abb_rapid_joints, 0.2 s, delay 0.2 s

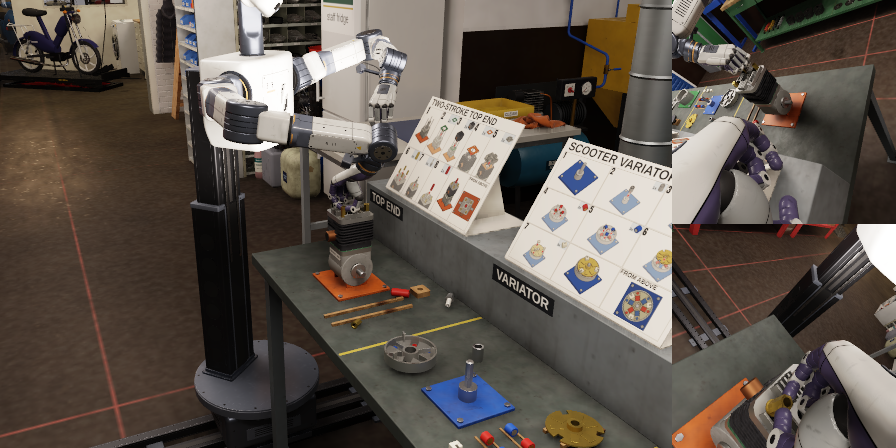R joints 92 47 -101 76 121 -106 -132, 499 -311 216, 0 0 -100, -95 32 0, 1, tips 18 36 105, 18 61 107, 7 43 72, -10 40 64, -21 39 58. L joints 119 63 -112 125 123 -54 -34, 397 154 321, -1 0 -100, -7 100 0, 15, tips 17 -26 106, 17 -68 107, 7 -43 74, -10 -40 66, -22 -40 59. Torso joints 808. Base. Camera 1137 -1717 787, -40 84 -36, 91 43 -1
T_ROB_R: MoveAbsJ [91.9,47.4,-101.4,75.9,120.9,-105.8,-131.5], vmax, fine, tool0;
T_ROB_R: g_MoveTo 0.6;
T_ROB_R: Set_thumb [17.9,36.4,105.2];
T_ROB_R: Set_index [18.1,60.8,107.1];
T_ROB_R: Set_middle [6.6,43.4,71.9];
T_ROB_R: Set_ring [-9.6,40.4,63.8];
T_ROB_R: Set_little [-20.9,39.0,57.5];
T_ROB_L: MoveAbsJ [118.9,63.5,-112.1,124.8,122.8,-54.3,-34.3], vmax, fine, tool0;
T_ROB_L: g_MoveTo 14.7;
T_ROB_L: Set_thumb [16.6,-26.1,106.3];
T_ROB_L: Set_index [17.1,-68.2,107.3];
T_ROB_L: Set_middle [6.5,-43.3,73.9];
T_ROB_L: Set_ring [-9.5,-40.0,66.1];
T_ROB_L: Set_little [-21.6,-39.5,59.2];
Set_torso [807.7];
Set_base [0.0,0.0,0.0];

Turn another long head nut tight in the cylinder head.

T_ROB_R: MoveAbsJ [90.8,63.5,-99.4,87.4,127.8,-76.0,-85.8], vmax, fine, tool0;
T_ROB_R: g_MoveTo 0.3;
T_ROB_R: Set_thumb [18.9,43.1,101.3];
T_ROB_R: Set_index [19.9,53.2,102.8];
T_ROB_R: Set_middle [6.7,43.4,67.3];
T_ROB_R: Set_ring [-9.5,40.3,59.2];
T_ROB_R: Set_little [-19.9,39.0,54.5];
T_ROB_L: MoveAbsJ [118.7,63.6,-112.3,125.0,122.5,-54.0,-34.4], vmax, fine, tool0;
T_ROB_L: g_MoveTo 14.6;
T_ROB_L: Set_thumb [16.6,-25.9,106.3];
T_ROB_L: Set_index [16.8,-68.2,107.2];
T_ROB_L: Set_middle [6.5,-43.4,73.7];
T_ROB_L: Set_ring [-9.6,-40.1,66.1];
T_ROB_L: Set_little [-21.4,-39.5,58.8];
Set_torso [810.8];
Set_base [0.1,0.1,0.0];
